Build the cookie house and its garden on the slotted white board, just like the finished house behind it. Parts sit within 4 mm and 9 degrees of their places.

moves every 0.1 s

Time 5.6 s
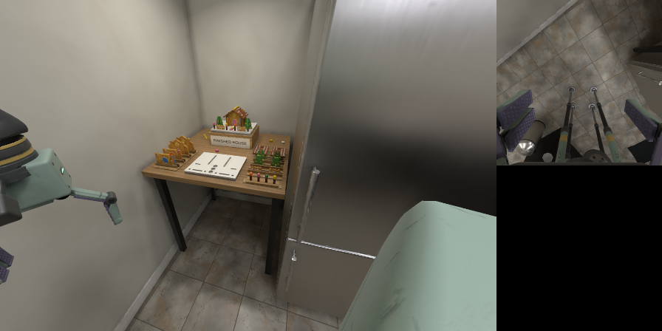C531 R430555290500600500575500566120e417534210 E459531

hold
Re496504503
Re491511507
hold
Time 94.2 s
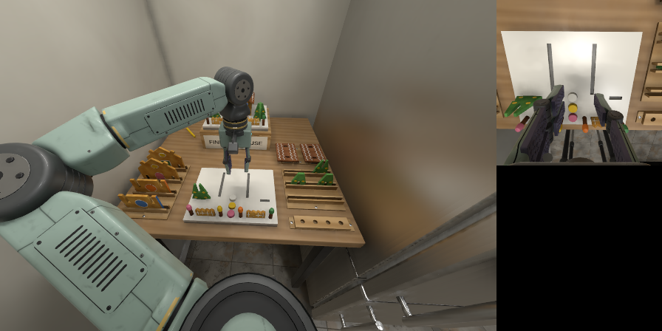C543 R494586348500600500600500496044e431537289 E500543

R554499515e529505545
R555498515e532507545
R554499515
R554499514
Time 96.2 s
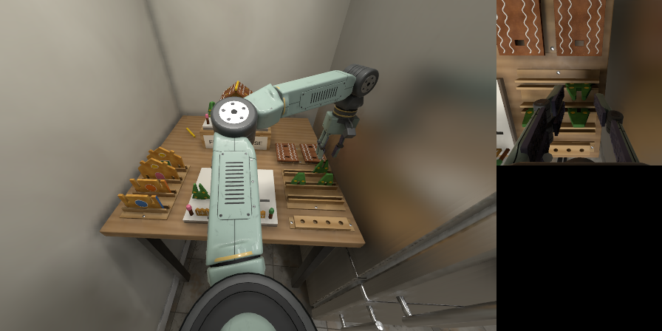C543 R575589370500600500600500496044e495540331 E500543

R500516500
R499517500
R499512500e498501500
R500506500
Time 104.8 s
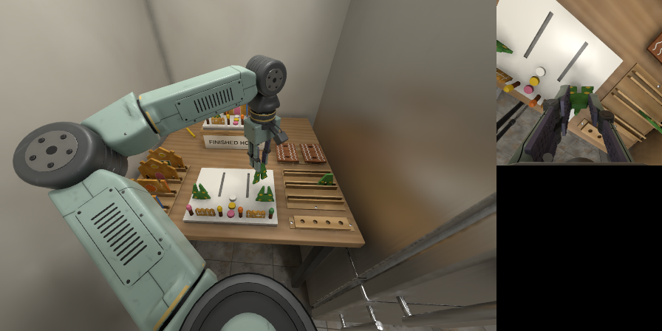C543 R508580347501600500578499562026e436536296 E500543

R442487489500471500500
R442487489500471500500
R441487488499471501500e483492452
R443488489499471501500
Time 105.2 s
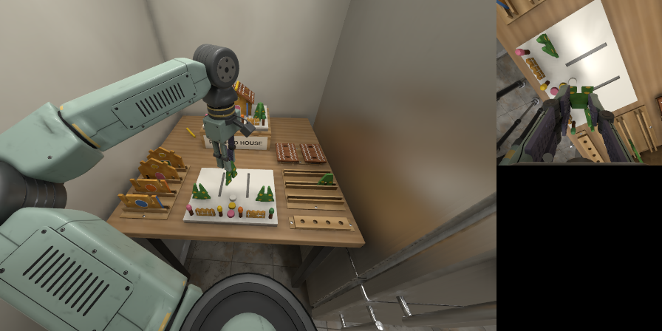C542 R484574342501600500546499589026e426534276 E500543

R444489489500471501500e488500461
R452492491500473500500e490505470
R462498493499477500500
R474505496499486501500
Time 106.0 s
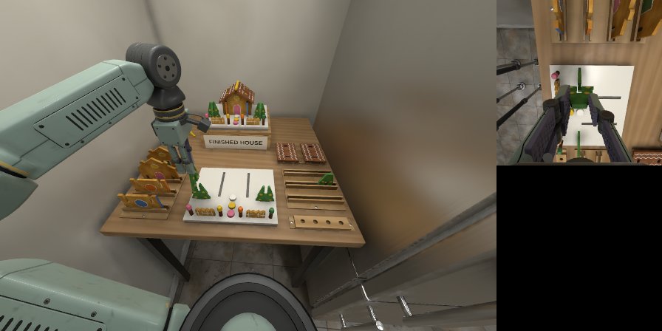C543 R459574337500600500504500600026e421536259 E500543

hold
hold
R501508500
R501516500501500499500
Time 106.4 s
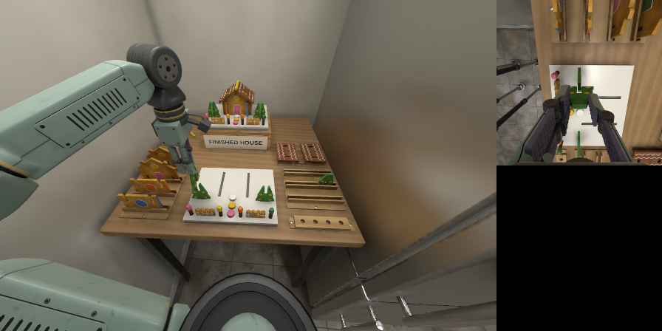C543 R459575337500600500504500600026e420537259 E500543

R500520500
R500519500
R500517500
R500513500
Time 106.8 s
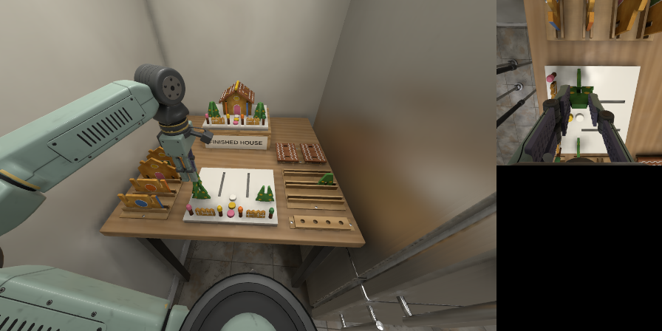C543 R459583337501600501504499600026e419541259 E500543

R500511500
R500509500
hold
hold
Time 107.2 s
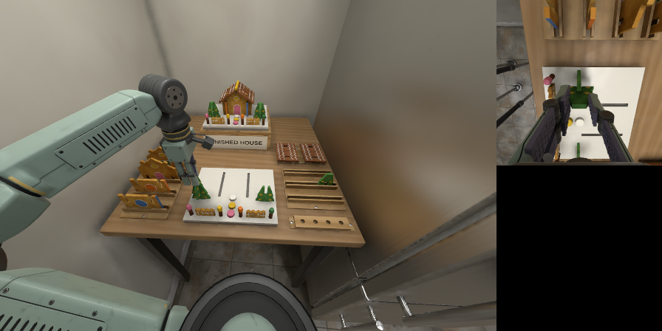C543 R459586337501600501504499600026e418543258 E500543

R500500500
hold
R500502500
R500508500
R500515500
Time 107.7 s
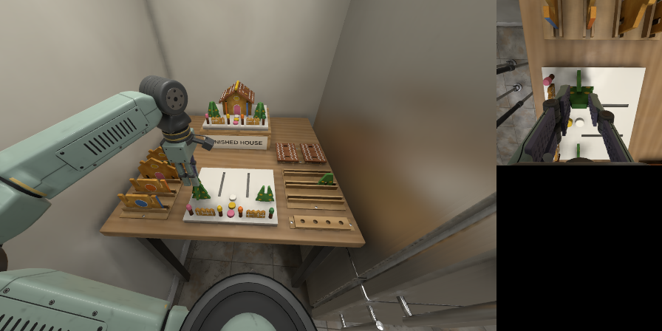C543 R459588337501600501504499600026e418543258 E500543

R500518500
R500516500
R500509500
hold
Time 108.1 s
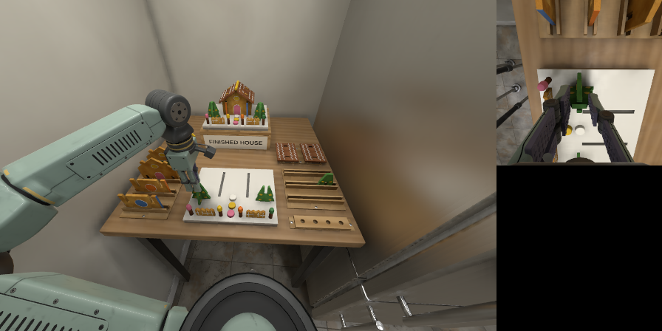C543 R459594337501600501504499600026e417546258 E500543

R500500500
hold
R500500500500500500515
hold
hold
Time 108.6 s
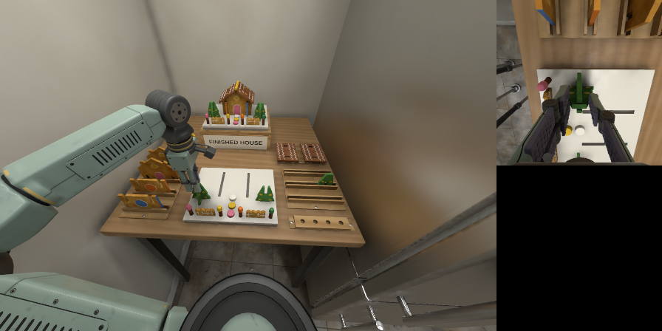C543 R459594337501600501504499600030e417546258 E500543

hold
hold
hold
R500498500
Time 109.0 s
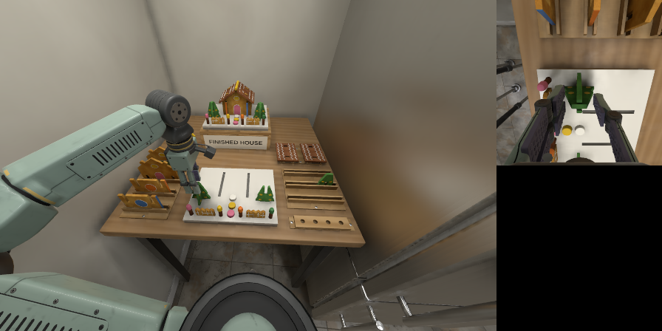C543 R459594337501600501504499600042e417546258 E500543

R503488500
R508479501500502500500
R524481503500509500503
R541488506500517500500
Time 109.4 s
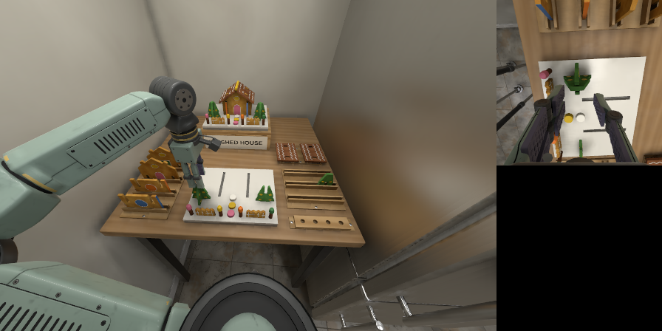C542 R464588338501600501509499600042e418543261 E500543

R552496508499521501500
R555499508500522500500
R555500507500522500500e516494540
R556500508500522499500e520493542
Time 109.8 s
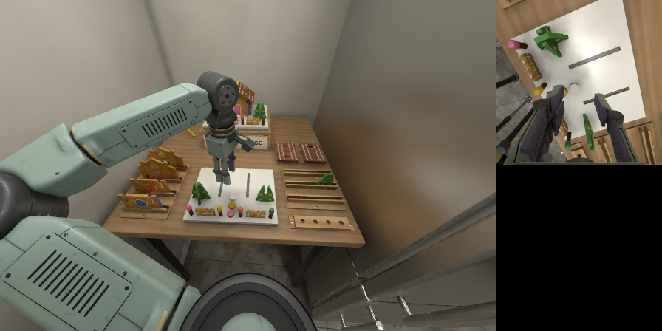C543 R489586341500600500543500590045e424541278 E500543

R556500508500522500500
R557500508500522499500
R555500508500522499500
R554500508500522499500
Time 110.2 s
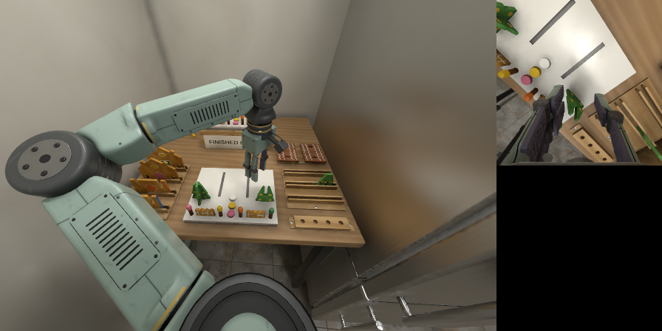C543 R513586345500600499570500572045e435539296 E500543

R556500508501522500500
R555499508501521500500
R556499508500522499500
R556500508500522499500
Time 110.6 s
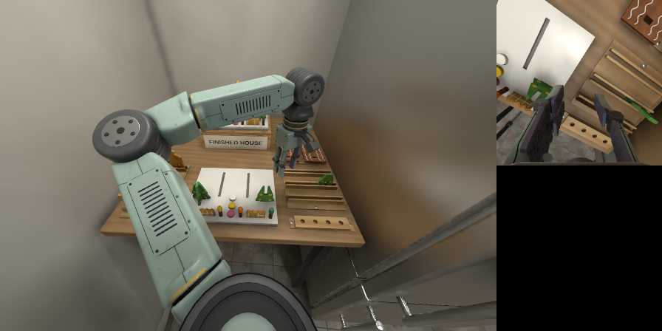C543 R536586348500600499589500546045e451539313 E500543

R556500508501522500500
R555500508501521500500
R556500508500522499500
R555501508500522499500
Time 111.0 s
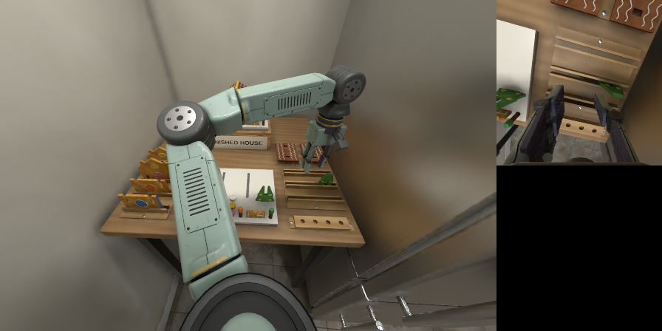C543 R559586352500600499599500516045e471540325 E500543

R549504507501521499500
R539507506501518499500
R525511505501510499500
R514513503
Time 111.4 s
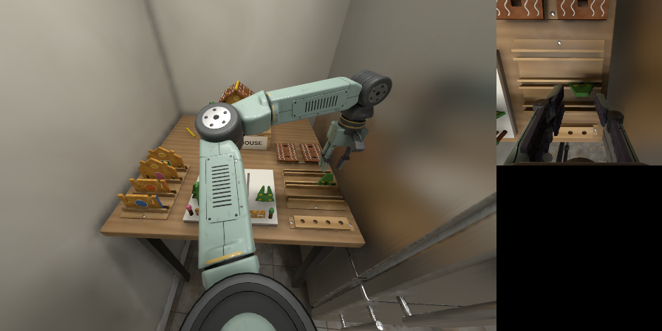C543 R574590354500600500600500496045e487543331 E500543

R505509501500500500500
hold
R500500500
hold
R500501500
R500508500
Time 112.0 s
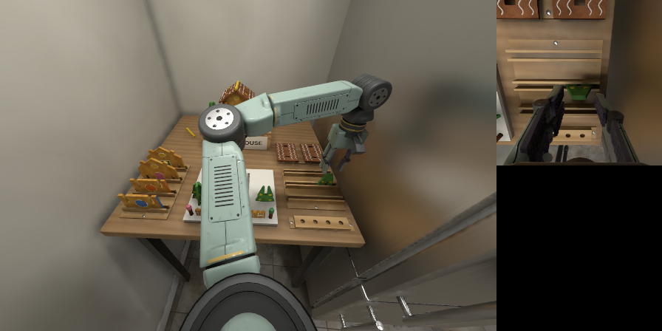C543 R575591354500600500600500496045e488544331 E500543

R500516500
R499517500
R499512500501500500476
R500505500
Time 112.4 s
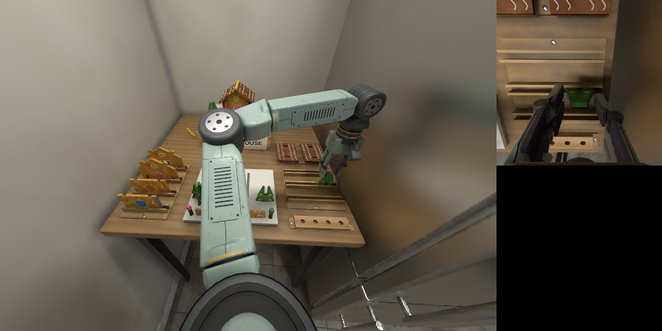C543 R574597354500600500600500496043e487547332 E500543

hold
hold
hold
hold
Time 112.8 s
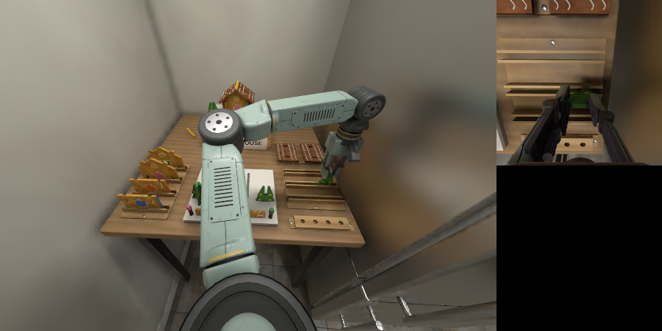C543 R575598354500600500600500496027e487547332 E500543

R500498500
R500488500
R498478500500499500500
R489475497500495500500
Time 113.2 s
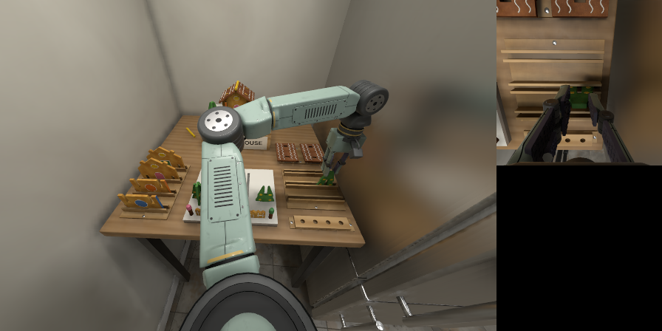C543 R574593354500600500600500496026e488545331 E500543

R479478494500488500500e481484490
R472482491499480500500e473483487
R469485490499474500500
R465487489499470500500
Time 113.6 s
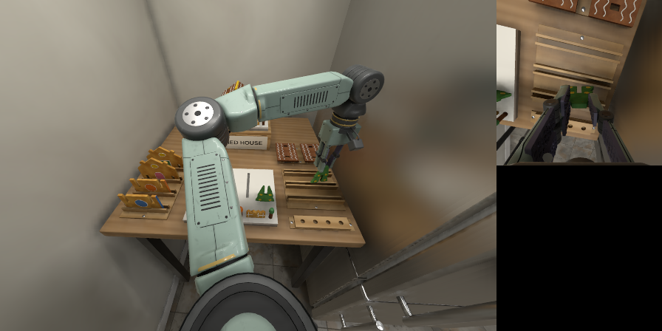C543 R564585350500600500597500522026e478538326 E500543

R462488488500470500500
R460487487500470500500e465499484
R461487487499470500500e466502484
R460487488499469501500e466496479
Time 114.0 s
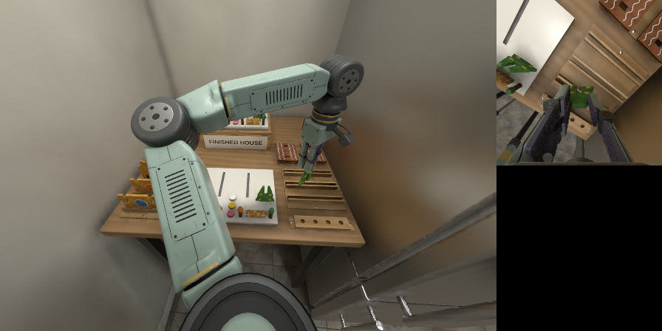C543 R548580345501600501578499562026e462536319 E500543

R461487488499470501500e469487473
R460486487499470500500
R461487487499471500500e470497474
R462488488499470501500e472504478
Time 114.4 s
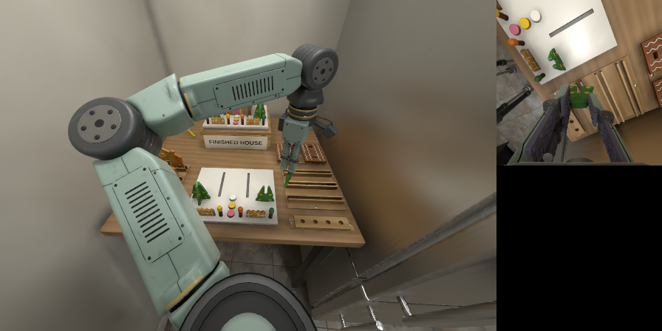C542 R533575341501600501550499587026e449532307 E500543

R465491489499470501500e475501476
R472494492500474501500
R477497493500479500500
R482504495500487500500
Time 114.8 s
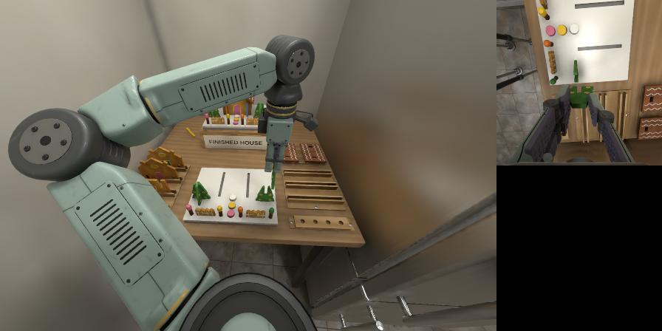C542 R519571336500600501509499600026e440531297 E500543

R487509496
R493507498
hold
R500500500
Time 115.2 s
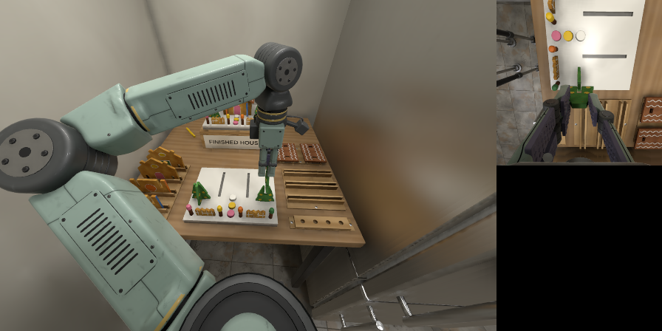C543 R515574335500600500504500600026e437533294 E500543

hold
R500502500
R500508500
R500515500
R500520500
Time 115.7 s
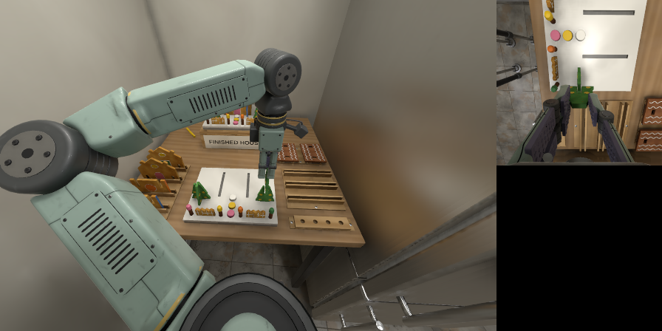C543 R515577335500600500504500600026e436534295 E500543

R500520500
R500516500
R500513500
R500511500
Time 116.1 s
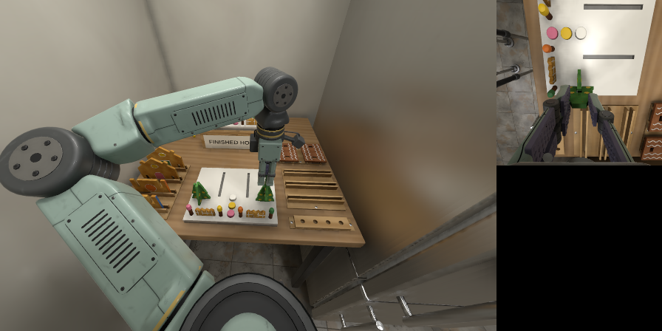C543 R515584335500600500504500600026e435537295 E500543

R500509500
R500505500
hold
hold
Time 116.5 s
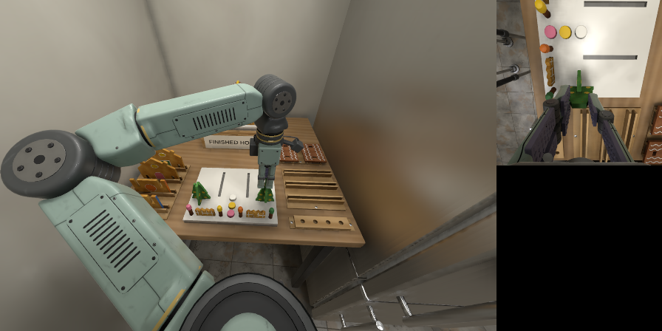C543 R515587335500600500504500600026e434538295 E500543

hold
R500508500
R500516500
R500519500
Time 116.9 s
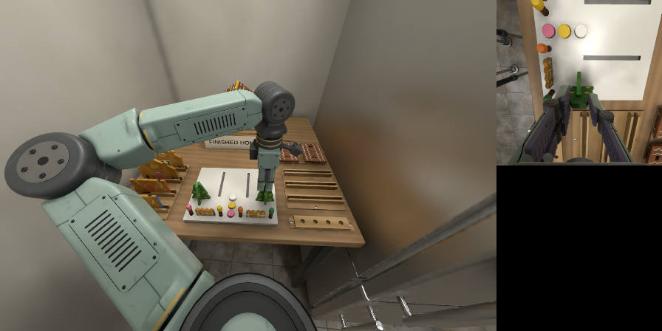C543 R515591335500600500504500600026e434540296 E500543

R501515500
R501509500
hold
hold
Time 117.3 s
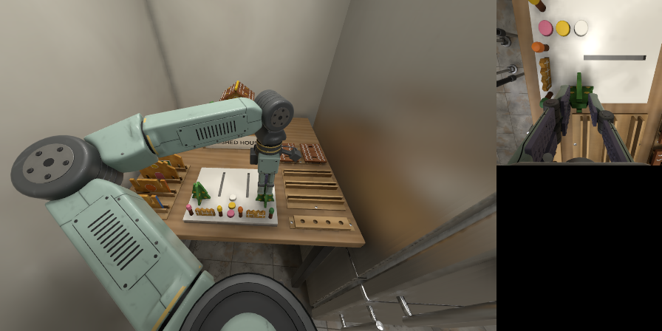C543 R515594335500600500504500600026e434541296 E500543

R499500500500500500515
hold
hold
hold
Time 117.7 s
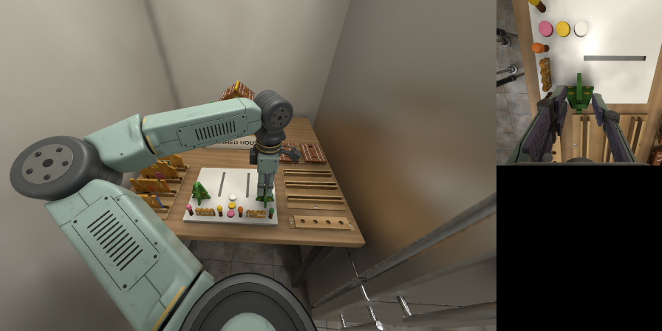C543 R515594335500600500504500600037e433541296 E500543

hold
hold
R500498500
R497488500
R491478499500500500483
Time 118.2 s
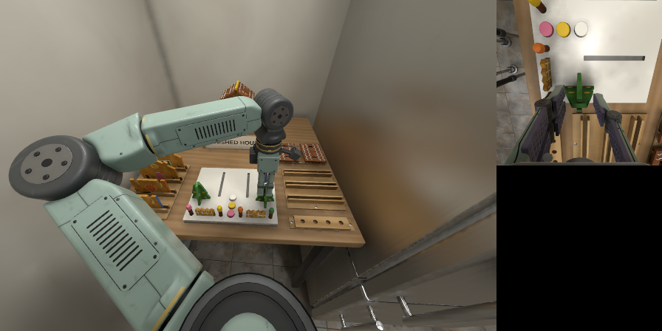C543 R515592335500600500504500600041e433541296 E500543

R473480498
R455489497500500502500
R444496496
R443498496499500503500
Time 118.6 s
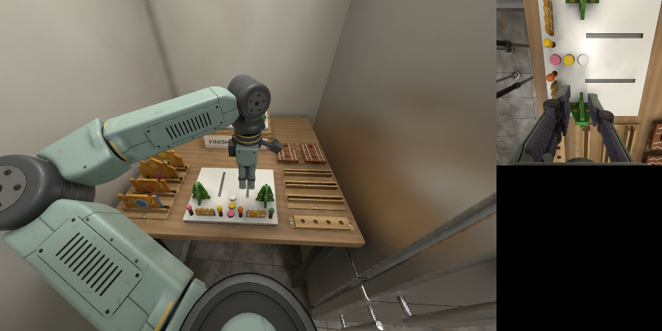C543 R498586334499600501505499600024e426543284 E500543

R443500496e480510460
R442500496500500503500e485497453
R443500496500500503500e488496454
R442499496500500503500e491500459
